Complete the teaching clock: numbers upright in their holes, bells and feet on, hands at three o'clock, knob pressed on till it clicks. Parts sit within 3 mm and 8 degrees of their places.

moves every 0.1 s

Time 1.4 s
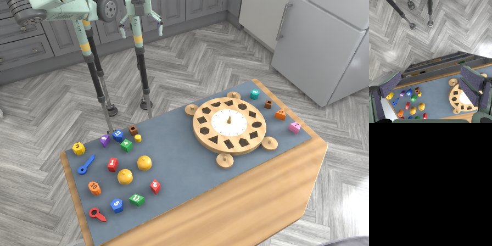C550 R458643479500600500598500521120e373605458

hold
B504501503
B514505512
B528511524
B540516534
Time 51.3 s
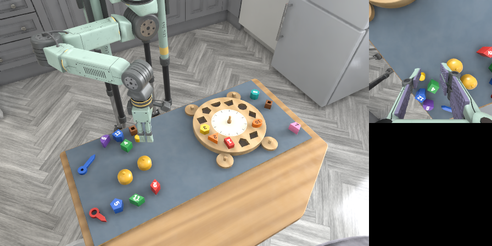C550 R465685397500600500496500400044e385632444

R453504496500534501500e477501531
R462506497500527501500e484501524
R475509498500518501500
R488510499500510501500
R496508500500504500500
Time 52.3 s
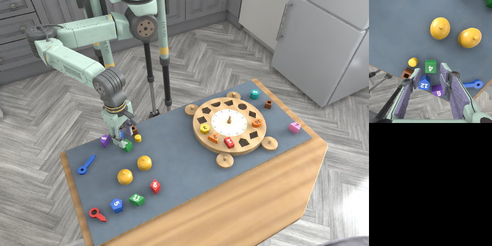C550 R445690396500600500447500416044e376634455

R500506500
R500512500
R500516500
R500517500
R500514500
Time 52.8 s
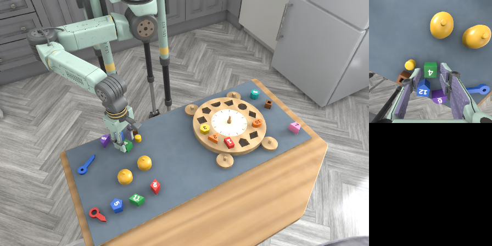C550 R444697395500600500447500415044e376637455

R500510500
hold
hold
hold
R500500500500500500476
hold
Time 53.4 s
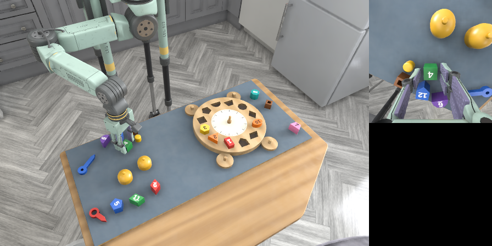C550 R444698395500600500447500415043e376638455

hold
hold
hold
hold
hold
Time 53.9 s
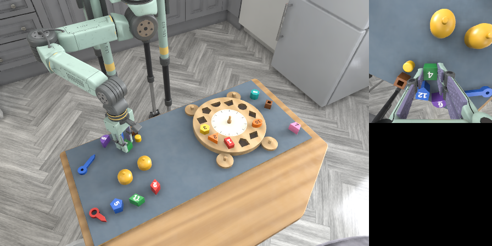C550 R444699395500600500447500415029e376638455

hold
R500495500
R500487500
R501476501500497500500
R504465501500491500500
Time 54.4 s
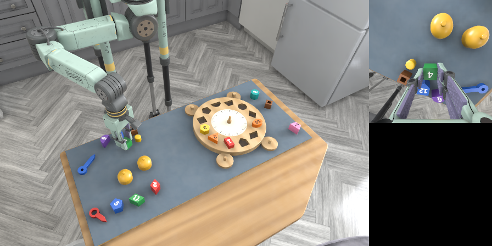C550 R445693396500600500448500415029e376635455

R514464505500479500500
R529473512500465500500
R541486518500457501500
R547493520501454500500e519503472
R547497520501453500500
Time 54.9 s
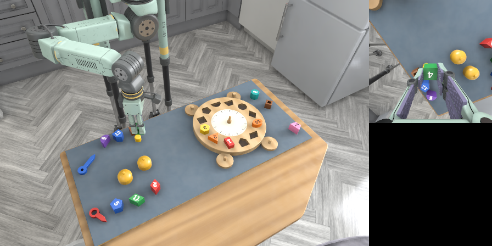C550 R460681402500600500507500400029e382630447

R547500520501453500500
R547500520500453499500
R549500520500453499500
R547500519500454499500
R548500520500453500500
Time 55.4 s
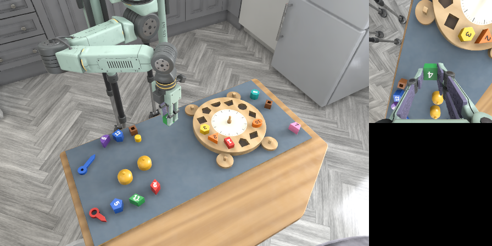C550 R485681412500600500580500440029e397632430

R547501520500453500500
R548502520500453500500
R544504518501456499500
R539507517501460499500
R531512513500467499500
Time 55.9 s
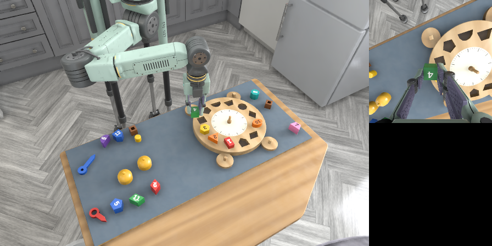C550 R509683422499600501599501517029e420634417

R519517508499476499500
R509519504500486499500
R503516501500494499500
R500511500
R499505500
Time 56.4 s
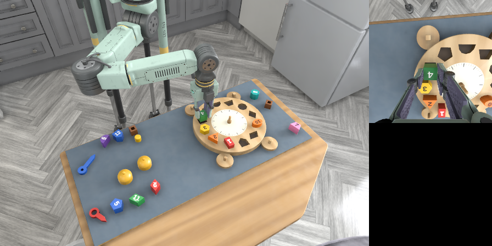C550 R514691424500600500592500540029e424639415

hold
hold
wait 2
R500500499
R501501499
R501502499
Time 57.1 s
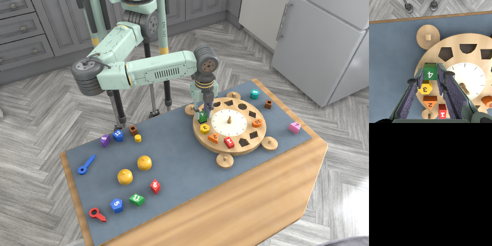C550 R514692424500600500592500540029e424639415

R500503500
R500504500
R500505500
R500506500
R500506500
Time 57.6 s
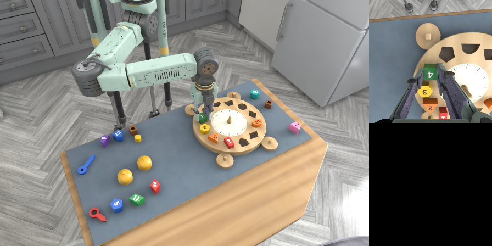C550 R514694424500600500592500540029e424640415

R500505500
R500504500
hold
R500501500
hold
hold
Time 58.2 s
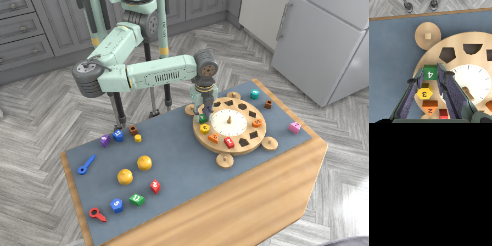C550 R514695424500600500592500540029e424641415

R500500500500500500521
hold
hold
hold
hold
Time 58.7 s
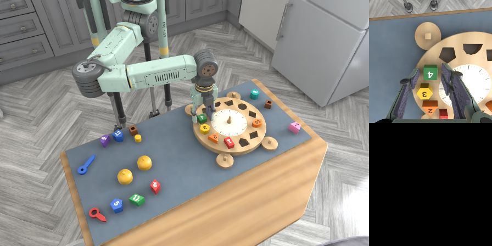C550 R514695424500600500592500540050e424641415

hold
R500499500
R500492500e502499499
R498484497500502500500
R490478488500509500500
R480477476500516501500
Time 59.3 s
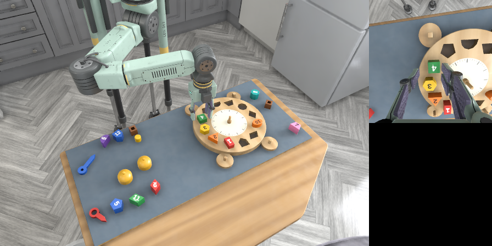C550 R511688421500600500595500532050e423639415

R470484462500522500500
R463493453500526500500
R458498449500527500500
R458499448500527500500
R458500448500527500500
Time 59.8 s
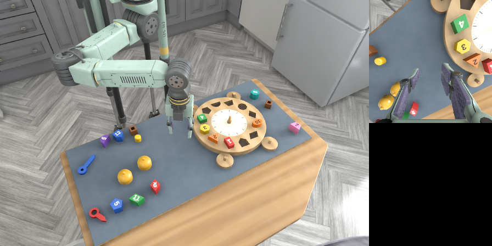C550 R491685396501600500599499485050e407637423

R457500447500528501500e483502511
R458501448499528501500
R459501448499527501500
R459500448499527501500
R459500449499527500500
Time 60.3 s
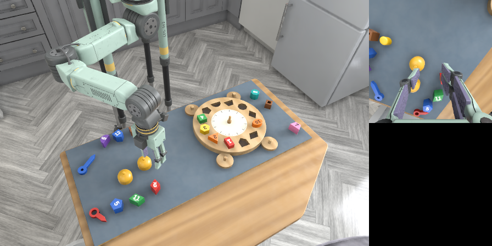C550 R469685369500600501580500440050e401636427

R459500448499527500500
R459501447499527500500
R462501451499525501500
R467503458499522501500
R472505464499519501500
